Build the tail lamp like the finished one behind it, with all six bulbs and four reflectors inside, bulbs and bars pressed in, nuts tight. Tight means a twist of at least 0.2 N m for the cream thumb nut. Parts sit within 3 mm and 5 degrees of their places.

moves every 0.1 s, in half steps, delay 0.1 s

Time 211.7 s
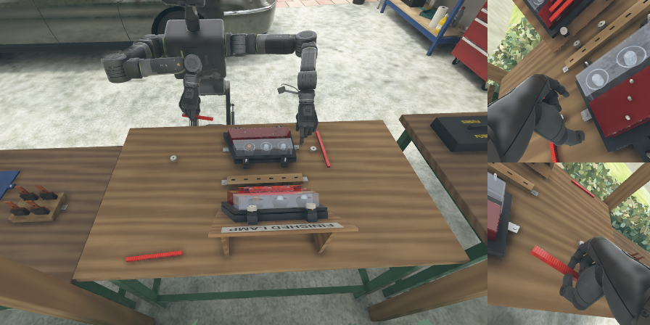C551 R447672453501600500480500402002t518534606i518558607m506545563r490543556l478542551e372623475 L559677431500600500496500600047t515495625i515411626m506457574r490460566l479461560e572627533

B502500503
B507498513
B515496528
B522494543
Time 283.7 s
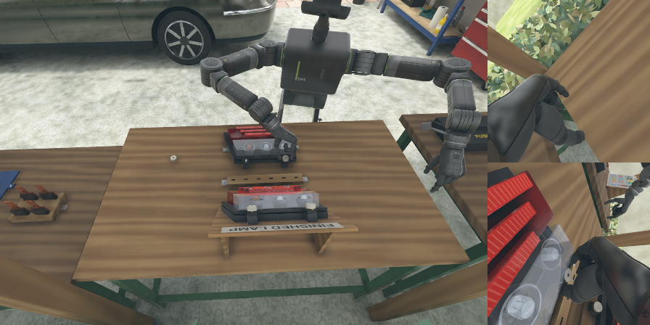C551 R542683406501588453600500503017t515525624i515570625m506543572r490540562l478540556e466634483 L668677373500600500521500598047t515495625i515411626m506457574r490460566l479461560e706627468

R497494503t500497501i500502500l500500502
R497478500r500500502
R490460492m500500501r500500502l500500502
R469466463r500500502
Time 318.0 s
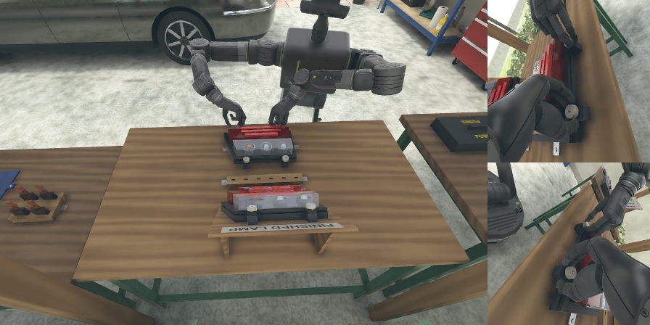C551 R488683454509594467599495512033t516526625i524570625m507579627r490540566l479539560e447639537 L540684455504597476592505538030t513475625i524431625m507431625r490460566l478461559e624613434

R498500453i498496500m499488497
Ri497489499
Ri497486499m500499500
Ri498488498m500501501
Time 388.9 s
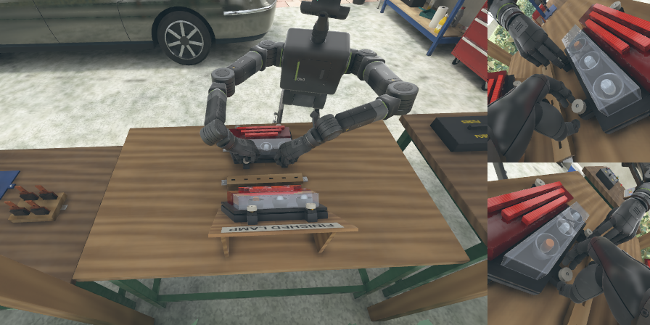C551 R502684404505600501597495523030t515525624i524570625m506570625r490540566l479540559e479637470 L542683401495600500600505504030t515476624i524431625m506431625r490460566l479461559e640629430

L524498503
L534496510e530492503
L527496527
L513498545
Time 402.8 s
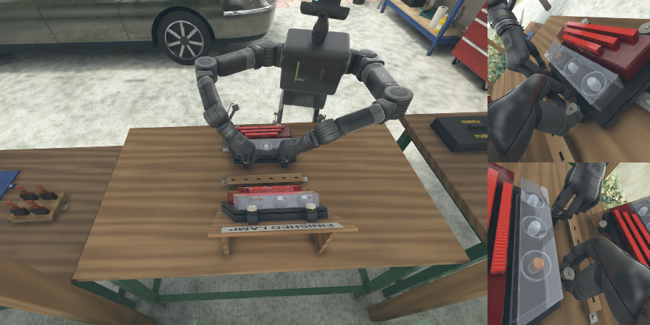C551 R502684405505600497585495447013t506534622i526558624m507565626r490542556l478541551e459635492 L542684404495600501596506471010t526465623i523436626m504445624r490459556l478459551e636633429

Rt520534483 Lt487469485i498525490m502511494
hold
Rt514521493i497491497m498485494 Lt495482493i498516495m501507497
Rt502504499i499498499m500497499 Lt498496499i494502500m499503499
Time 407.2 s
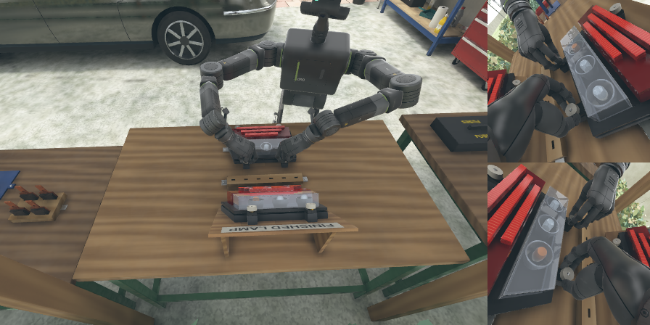C551 R501684405505600499596495472014t508533623i525559625m505564626r490541557l479541552e463636486 L542684405495600501600505501015t521467624i523435625m505440624r491459557l479459552e640626430

R503496506500550500500 L500496503499554501500t494467484l500499499
R503494506500534500500t517535483m501478489r500502499 L500496503500536500500t492468484m501512494r499499499
R501494504
Rt521535483m497476488 Lt488469484m501510495r500498499
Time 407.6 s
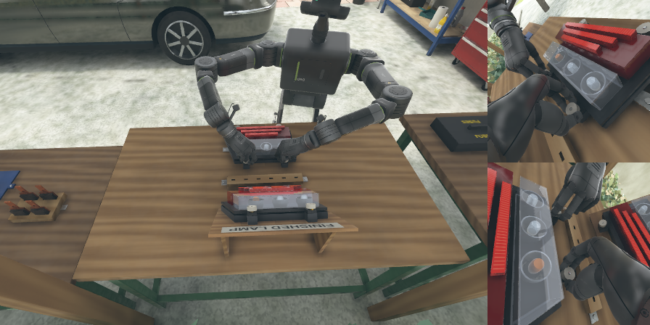C551 R502684405505600497584495447012t505534622i525557624m511565625r490542556l478541551e459635492 L542684404495600502596505471012t525465623i525436625m505442623r490458556l478458551e635633429

Ri495486494m493478490 L501496507499502501500
Rt522535482m495475488
Rt523535482m500476488 L501496507t486469484
Rt513519494i498492497m501488495 Lt492484494i497511497m500505498
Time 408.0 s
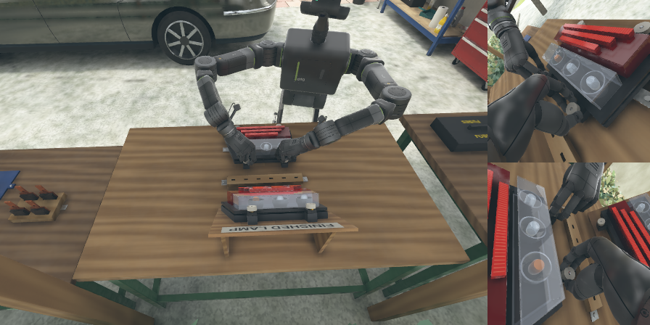C551 R502684405505600497584495447011t505534623i525558624m502564625r490543556l478541551e459635492 L542684404495600502596506471012t526465623i525436625m505442623r490457556l478458551e636633429

Rt498500500i500499500m504501501 Lt501500500i500500501m500501500
Rt496500499i500499499m504503500 Lt500501500i500499500m500499500
Rt497499499i500500499m501502500 Lt500501500i501499500m500498500
Rt499499499i500500499m501502499 Lt499501499i500498499m500497499
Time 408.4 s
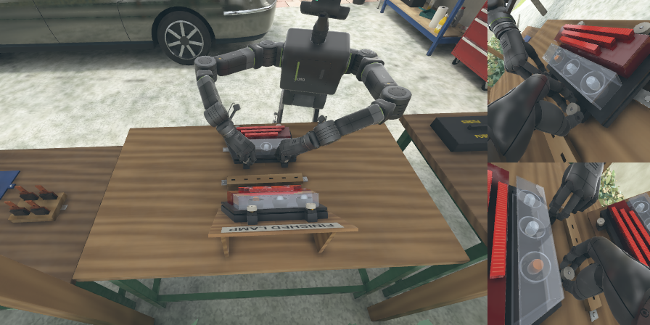C551 R501684405505600497584495446016t505533623i526560625m505567626r490543556l478541551e459635492 L542684404494600501595506470015t527468623i525434626m505442624r490457556l478458551e635633429

Rt500498500i500501500m500502500 Lt499502500i500497500m500496500
Rt504490501i500509500m501508499r500499504l500500502 Lt494509501i499494500m501489501r500502503l500501503
Rt507491501i500511500m501508499l500499503 Lt491509501i499496500m501488502r500501503
Rt508493501i498509500m501505499r500498507l501498506 Lt491507501i499498500m502490502r500502506l501502506
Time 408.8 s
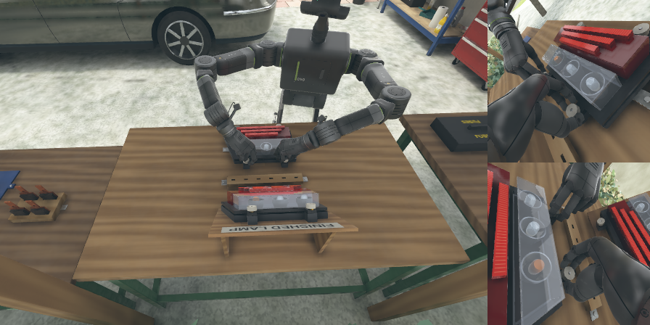C551 R501684405504600497584495446027t507527623i526565625m505572625r490542558l478541552e459635492 L542683405494600502595506470026t524473624i525430626m505434624r490458557l478459552e635633429

Ri498503501m501499500 Lt494502500i499500500m501497501r500501503l500501504
R503494500t504499501m500496500r500500503l500500503e503492497 L503494500r500500502l500500503
R503486503m500496500r500500502l500500502 L503486500t498500500m500502500r500500502l500500502
R503474503t503500501r500500502l500500502 L503474500
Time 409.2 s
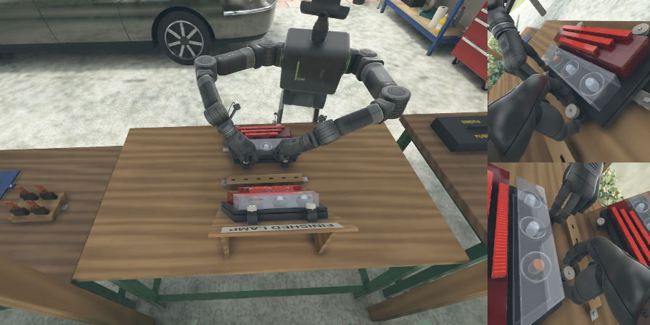C551 R501683405504600498584495446034t513523624i524571625m506573625r490541563l478540557e459634492 L542683405495600502595506470034t516477624i524429626m506428625r490459561l478460557e635632429

R503464503 L503464503r500500502
R501466501 L503466503r500500502l501500501
R503478500r500499501 L503478503r500500502
hold
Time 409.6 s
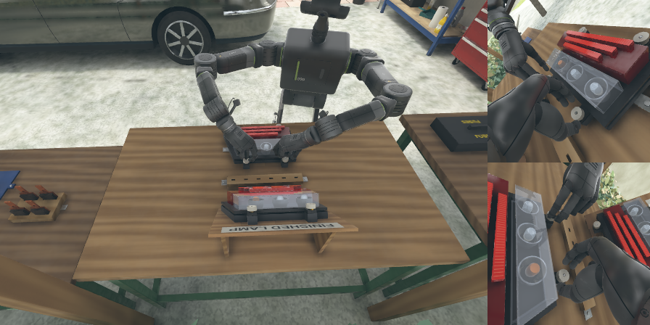C551 R501678405504600497584495446033t515523625i524571625m506571625r490541565l478539559e459632492 L542677405495600502595505470034t515478624i524429626m506429625r490459564l478460558e635630429

Lr500501501l500501501
R503498503t499500500 Lr500501501
hold
R503494503t500501500i500498500m500498501 L503494503t500498500i500502500m500501500
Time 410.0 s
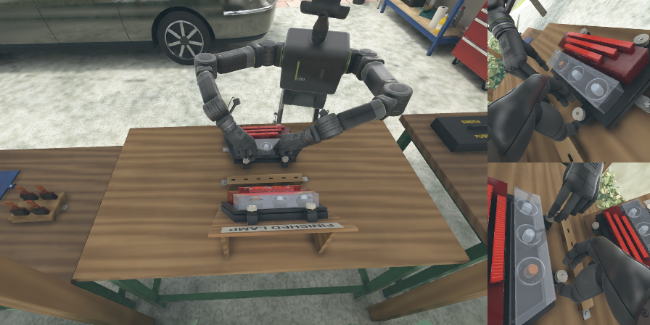C551 R501678405504600498584495446033t515523625i524571625m506571625r490540566l478539559e459632492 L542677405495600502595505470034t515478624i524429626m506429625r490460566l478461560e635630429

R503476506499494501500t500506499i499497500m500499500 L501478504499496499500t500494499i500504499m500503499e500480503
R499454514497486503500t500501500i500499500m500499500 L501456510497492500500t500498500i500501500m500501500e507464505
R495438542493468504500m500499500 L501432528493482501500e525444510
R487436574488454505500t500498500 L502420552491474502500i500499500e537424517
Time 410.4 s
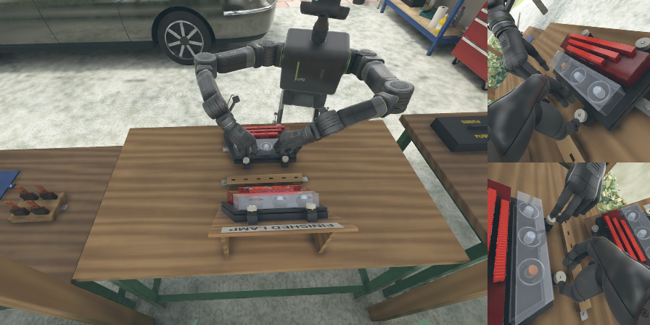C551 R501672407504600496587495452029t515526624i524569625m506570625r490540566l479539559e459630493 L542672406495600500596505474028t515474624i524431625m506431625r490460566l478461560e638623430

R481448607486440505500 L499422582489466502500t500501500
R477470624484436504500e464508573 L496440606486460502500
R474492626484434501500e465512580 L494462619484458501500
R474508621486438499500e471516578 L494484619486458499500
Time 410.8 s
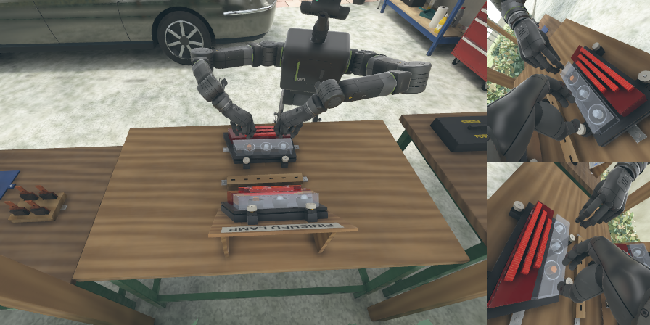C551 R497664427504599487599495490030t515524624i524569625m506569625r490540566l479539559e452631508 L541658422495599490600505497030t515475624i524431625m506431625r490460566l478461560e644600439

R478524607489446499500 L493508612489460499500
R483538591490452498500 L495524602490464498500e440402579
R487550574492458497500 L498542593492466497500e439460540
R490558552496470498500 L498560581492468500500e432498508
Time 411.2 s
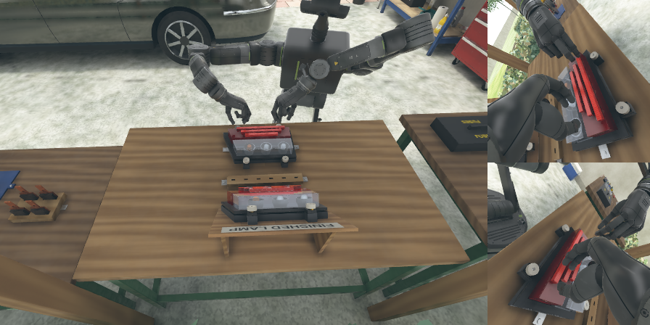C551 R493669447511597480596495527030t515524624i524569625m506569625r490540566l479539559e448635520 L540661443500598480597504522030t515475624i524431625m506431625r490460566l478461560e634581453

R496552528497482500500 L497572565492470500500
R499534514 L497574544494480500500
L499562525497490500500
R503498503500500500500 L502534509
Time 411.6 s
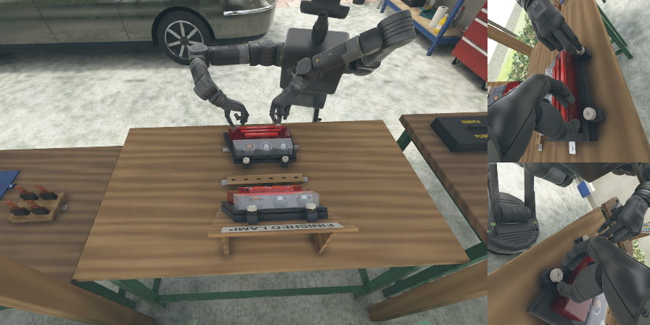C551 R492678453514597480592495538030t515524624i524569625m506569625r490540566l479539559e448637523 L539675454505597476592505538030t515475624i524431625m506431625r490460566l478461560e620584452

hold
L503498500
R501498501
hold
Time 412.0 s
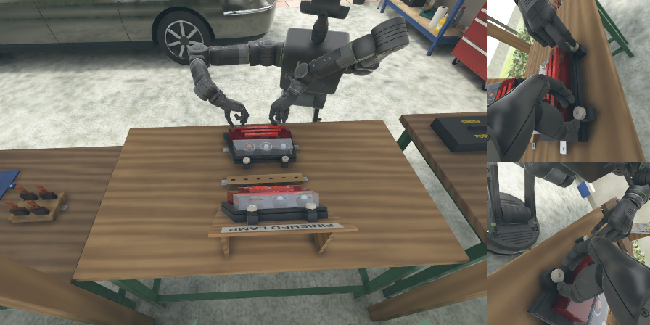C551 R492678453514597480592495538030t515524624i524569625m506569625r490540566l479539559e448637523 L540678455505597476592505538030t515475624i524431625m506431625r490460566l478461560e620586451

hold
hold
L503498500
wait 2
L503500500
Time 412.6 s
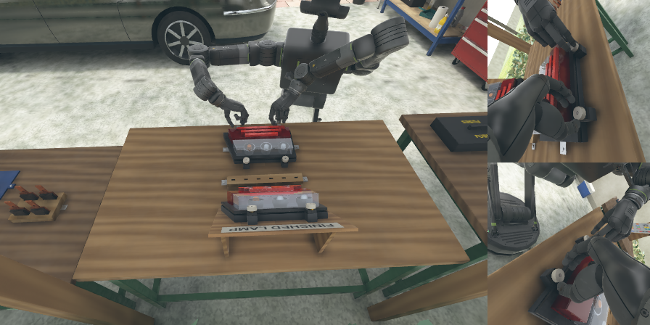C551 R492678453514597480592495538030t515524624i524569625m506569625r490540566l479539559e448637523 L540678455505597476592505538030t515475624i524431625m506431625r490460566l478461560e620586451

R504506502 L503508500
R504514502 L504516499
R504520502 L504520499
R503518503 L503520500
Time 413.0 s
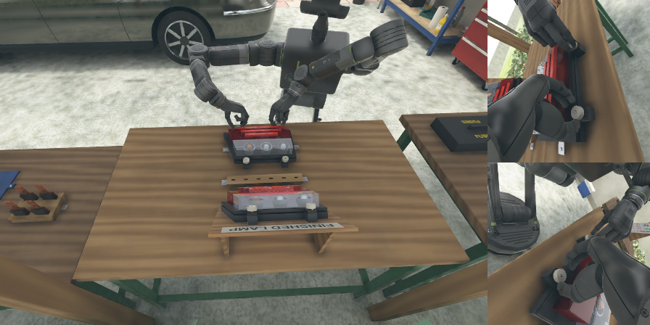C551 R492681453514597480592495538030t515524624i524569625m506569625r490540566l479539559e448638523 L540681454505597476592505538030t515475624i524431625m506431625r490460566l478461560e619588450

R503514503 L501514501
R501508501 L501510501
R501502501
L503500500
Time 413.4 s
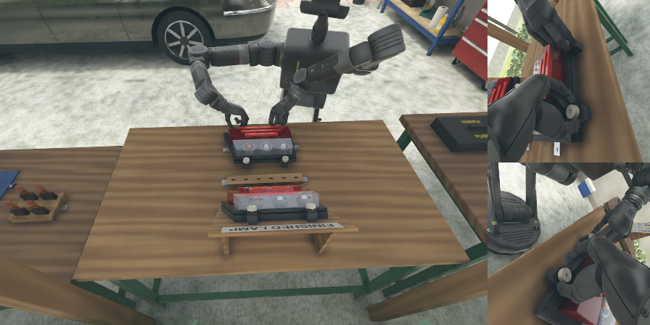C551 R492683453514597480592495538030t515524624i524569625m506569625r490540566l479539559e448639524 L540684454505597476592505538030t515475624i524431625m506431625r490460566l478461560e618590448

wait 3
Rt500505500i500495500m500495500 Lt500496500i500504500m500505500
hold
Ri500494500m500495500 Lt500496500i500504500m500505500
Rt500499500i500494500m500495500 Lt500496500i500504500m500505500
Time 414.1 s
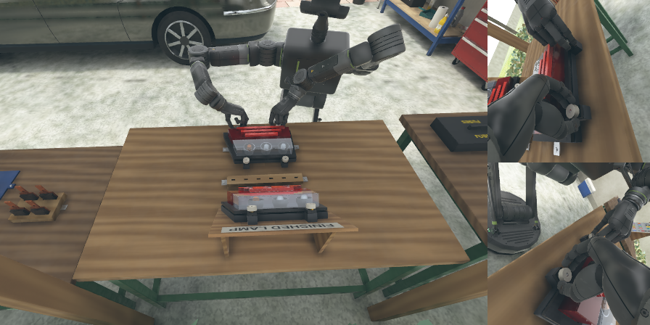C551 R492683453514597480592495538023t515527624i524565626m506565626r490540566l479539559e448639524 L540684454505597476592505538023t515472624i524434625m506435625r490460566l478461560e618590448

Rt500499500i500494500m500495500 Li500504500m500505500
Ri500494500m500499500 Lt500501500i500499500m500506500
Rt501508498i499496498m500496498 Lt500493498i499503499m500504498
Rt502523493i498490496m500490495r500501498l500500498 Lt502478493i498510497m500510495r500499498l501499498
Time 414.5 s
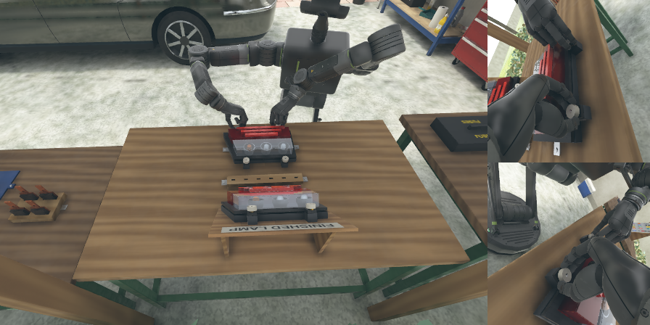C551 R492683453514597480592495538020t515527624i524560626m506563626r490540566l479539559e448639524 L540683454505597476592505538020t515472624i524435625m506439626r490460566l478461560e618590448

Rt504534486i497484493m499483492r500500497 Lt503472489i498514495m499512493r500500497
Rt502526491i497487495m499486494l501500497 Lt503474490i498513496l501500497
Rt502526491i497486495r500500497 Lt503474490i498514496m499513494r500500497l501500497
Rr500500497l501501498 Lr500500497
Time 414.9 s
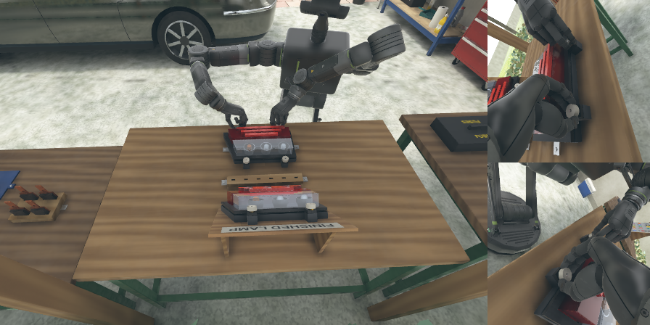C551 R492684453514597480592495538016t515530624i524560625m505562625r490540563l479539556e448639524 L540684454505597476592505538016t515469624i524436625m505439625r490460563l479461557e618590448

R503498500499510499500t502527490m500486493l501501498 L501498501500512500500t503474490i498514495r500500497l500500498
R503498503499532499500t502528489i497486494m500485493r500500497l500500498 L503498500500532500500t503473489i498515495r500500497l500500498e537520475
R503498503500548500500t503530488i497485494m500484492l500500498 L506498500500548500500t503470488m500514494l500500498
R503496503500556500500t505533486i497483493m500482491r500501497l500500498 L506498500501554501500t502469487i497515494m500514493r500499497l500499498e555530469
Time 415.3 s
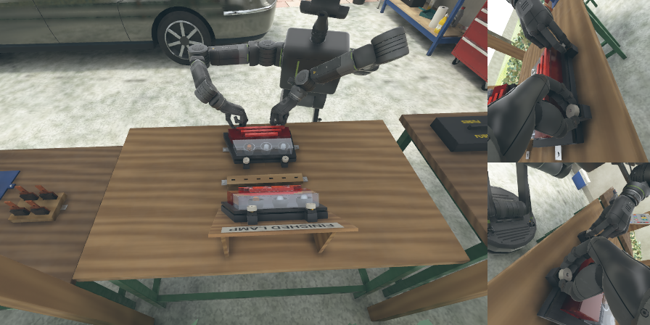C551 R492684453510597478598495521015t512530624i524559625m505562625r490540560l479540554e447639529 L540684454501597475598505521016t518469624i524437625m505440625r490460559l479460554e624592445

R501496504500556500500t507536483i497482492m500481490l500501498 L504498502500556500500t501467485i497518493m500515492l500499498e552530471
R503496506500556500500t509536483i496483493r500501498l500501498 L504500502500558500500t499465483i497521492m500516491e542528478
R503496506499552501500m501481490 L503500503500554500500t496466483r499499499l500499499e529510490
R503496506497544500500t513535484i494486494m502481490r499501499l500501499 L503500506501544501500t493467484i496522491l500499499
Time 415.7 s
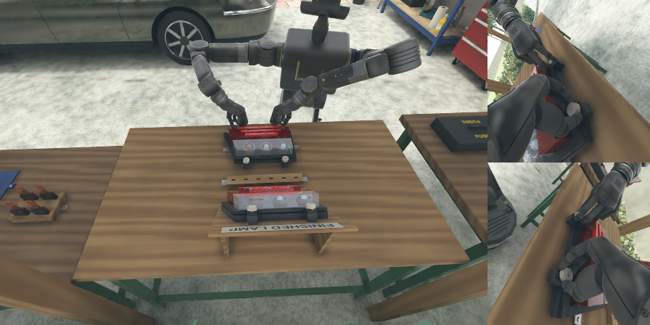C551 R492684454501597476599495484012t507531623i525555624m503561625r490541557l478541551e447639540 L540684453492597477599505485013t526467623i525435626m507442625r490459557l478459552e632597441

R501494504497536500500 L504500507500538500500e494478514
R500494503499532501500t518536483r499501499 L502500509500534500500t487468485i496523491m498512493r500498499e494482511
R499494501499522501500 L502500509499522501500e496496504
L502500509t485468485i497524490m499510494e499502499
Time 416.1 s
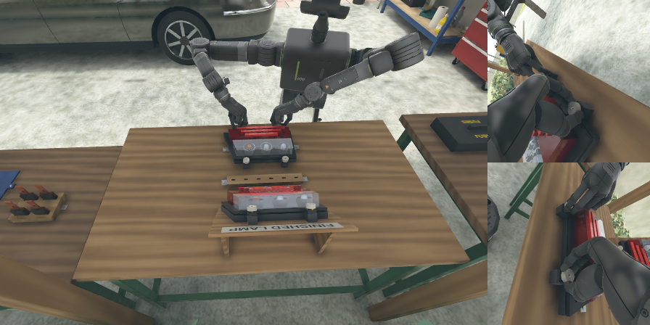C551 R493684454497597476593494465012t504531623i523555624m501562625r490542556l478542551e447639545 L540683453487597479594505465011t527466623i525434626m505446623r490457556l478458551e632594443

Rt521536483m504479489r500501499 L501500507500504500500e499502499
hold
Rt522536483m502478489 Lt496469485m500506496
hold
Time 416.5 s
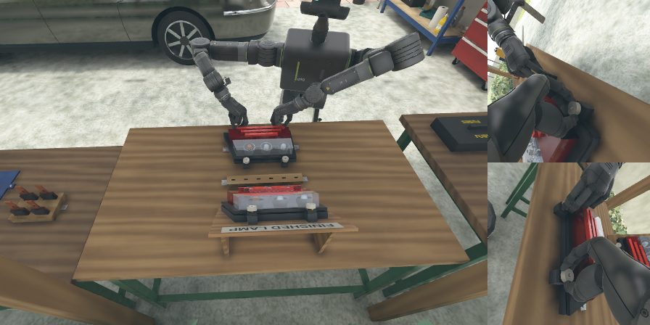C551 R493684454497597476593494464013t505531623i523556624m508564626r490543556l478542551e447639545 L540684452486597479593506464011t516466623i524434626m505447623r490457556l478458551e632594443

Rt513519494i498493497m498488495 Lt497483494i498513496m500503498
Rt500499500i500499500m503499500 Lt501500500i500500501m501500500
Ri500501500m504501500 Lt500501500i500499500m500499500
Rt500498500i500501500m502501500 Lt500501500i500498500m500499500
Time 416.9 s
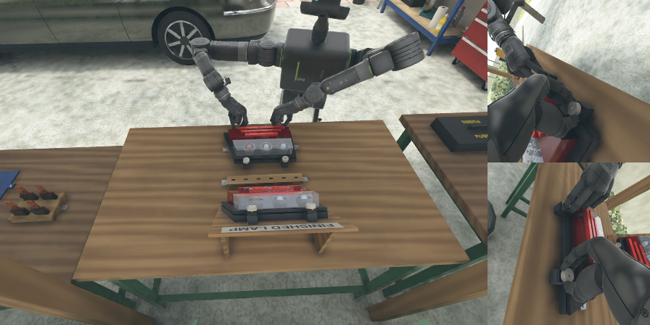C551 R492684454497597476593494464017t504530623i524557625m507566626r490543556l478542551e447639545 L540683453486597479593505464014t517468623i524433626m505446623r490457556l478458551e632594443

Rt500498500i499502500m501501499 Lt499501499i500498499m500498499
Rt500497500i499502500m501501499 Lt499501500i500497500m500496500
Rt504492501i500510500m500506499r500499504l500499503 Lt498508500i500493499m501484501r500502503l500501501
Rt507492501i500515500m499508498 Lt498511501m501479503r500503504l501502505
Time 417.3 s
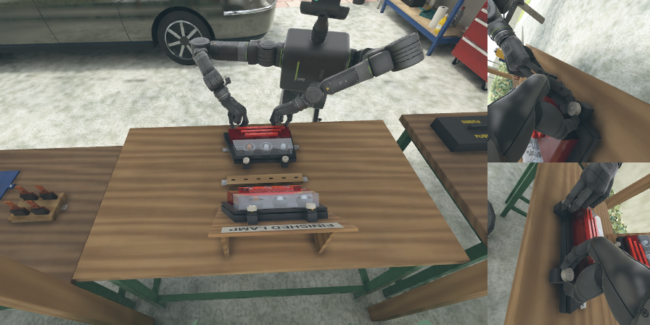C551 R492684454496597476593494463023t505527623i524560624m508570626r490542556l478542551e447639546 L540684453486597479593505464020t516471623i524429626m505443622r490457556l478459551e632594443

Rt508494501i500517500r500498507l501498506 Lt499508501i500498500m502478503r500502506l500501504
Rt506498501i500508501m499501500l500499503 Lm501493501r500501504l500501503
Rt504500501i500500501m499497501r500500504l500500503 Lm500501500l500500502
Rr500500502l500500502 Lm500504500r500500502
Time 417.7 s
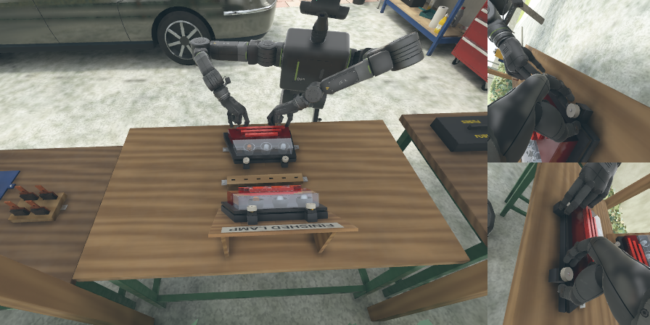C551 R492683454496597475593494463039t513521624i524575625m507575625r490541563l478540556e447639545 L540684454486597480593505463038t515479624i524427626m506425625r490460562l478460556e632594443

R503494503r500500502 L503494503r500500502l501500502
R503486503t501500500 L503486503r500500502
R501474501r500500502l501500501 L501476501i500501500r500500502l500500502e522514488
R501462501 L503464500r500500502l500500502e530518486
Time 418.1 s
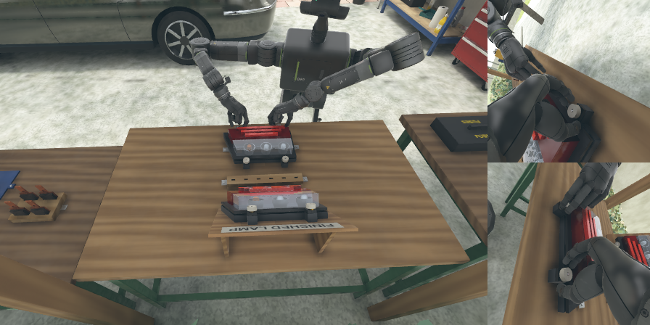C551 R492681454496597476593495463036t515521625i524573626m506573625r490541565l478540558e447639545 L540682454487597479593505463037t515479624i524427626m506427625r490460564l479460558e634595442

R503452500500502500500 L504454499500498500500
R504444502501504501500l500499501 L506446500500496500500
R503430500503508500500 L513434496501490499500
R504408499504514499500 L526418493504482499500
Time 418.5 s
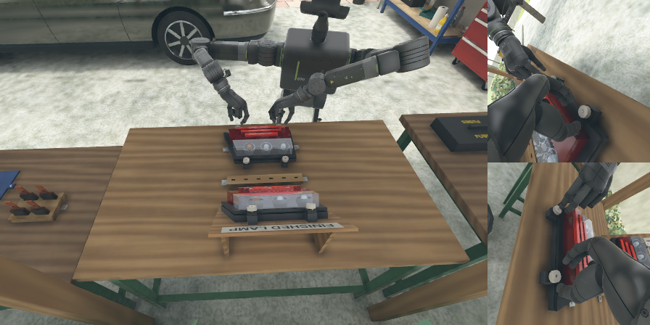C551 R492671454495597476592495461036t515521625i524573626m506573625r490541566l478539559e447638544 L541671453488597479594505466037t515479624i524428626m506427625r490460566l478460559e640595442

R506392495509526498500 L547410484506476497500e564464531
R512380489513538496500 L569410475506470497500
R515390484516552494500 L591418466506464497500
R518414478519566491500 L602432461509462498500
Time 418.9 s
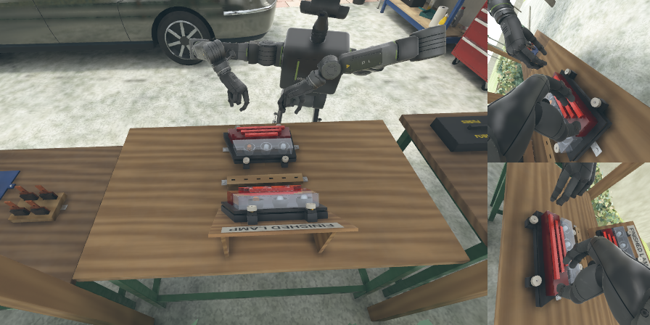C551 R493649452493599485579496439036t515521625i524573626m506573625r490541566l478539560e447633535 L553654448493598481599505486037t515479624i524428626m506427625r490460566l478460559e656588449

R517452477519574488500e505466463 L611448459509462498500e604500546
R515482475518576484500 L614458456509462498500e602506550
R511498482512560486500 L617468456509462498500e599516553
R507502493506532492500 L617476456509462498500e597544539
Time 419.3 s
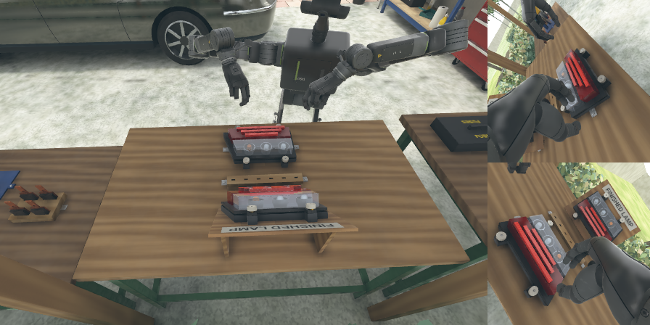C551 R496643448499600499542500409036t515521625i524573626m506573625r490541566l478539560e448628529 L576645439498599486599504512037t515479624i524428626m506427625r490460566l478460559e678590458

L620484453509462498500
R501498501 L621486452508462500500e589570533
L624492452508460500500e582572536
L624496452508460500500e572572537
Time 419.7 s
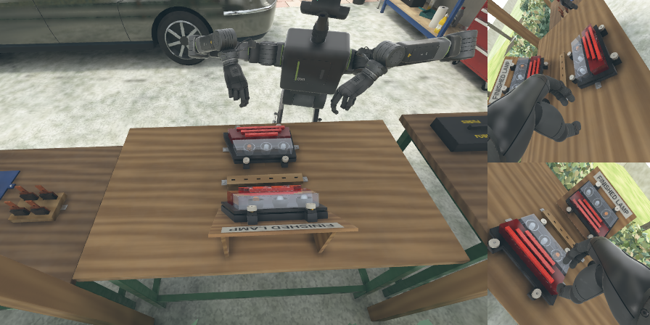C551 R496644448500600500538500408036t515521625i524573626m506573625r490541566l478539560e448628529 L599643430500600493592503538037t515479624i524428626m506427625r490460566l478460559e696603465

L620500453508462500500e558568537
L614502456508462500500
L600506461506464500500
L579504468506470500500
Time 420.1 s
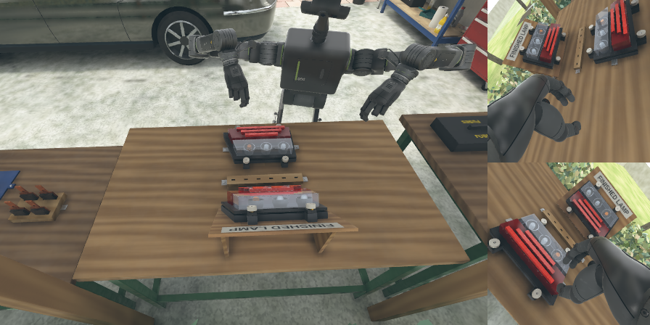C551 R496644448500600500538500408036t515521625i524573626m506573625r490541566l478539560e448628529 L622643422500600498579501561037t515479624i524428626m506427625r490460566l478460559e707616473

L552504480503480500500
L524502491501490499500
hold
hold
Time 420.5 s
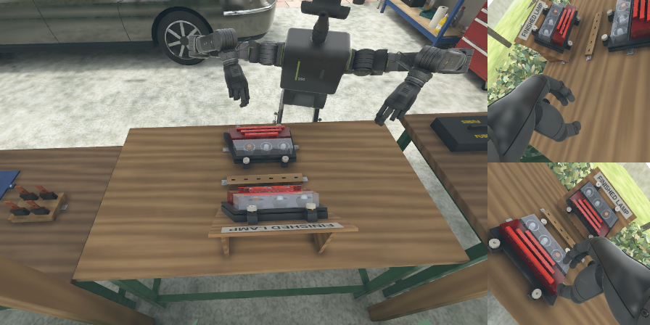C551 R497644448500600500538500408036t515521625i524573626m506573625r490541566l478539560e448628529 L628644419500600500574500568037t515479624i524428626m506427625r490460566l478460559e709619475

L500498500500500500500
L500498500
hold
R500498503
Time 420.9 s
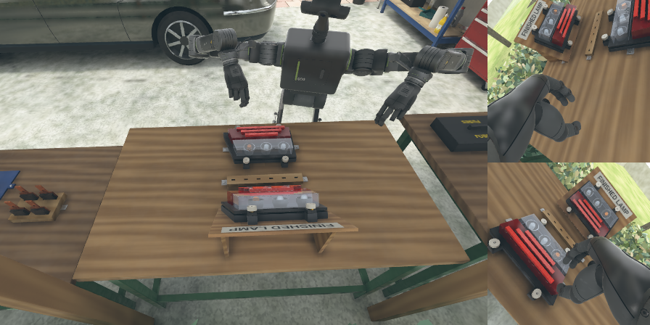C551 R497644448500600500538500408036t515521625i524573626m506573625r490541566l478539560e448628529 L628644419500600500573500568037t515479624i524428626m506427625r490460566l478460559e709619475

hold
hold
hold
hold
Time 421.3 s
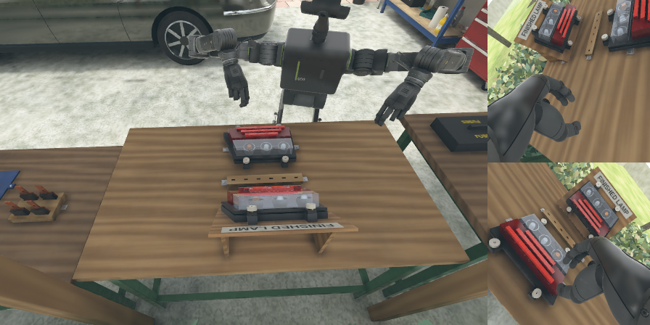C551 R496644448500600500538500408036t515521625i524573626m506573625r490541566l478539560e448628529 L628644419500600500573500568037t515479624i524428626m506427625r490460566l478460559e709619475

hold
hold
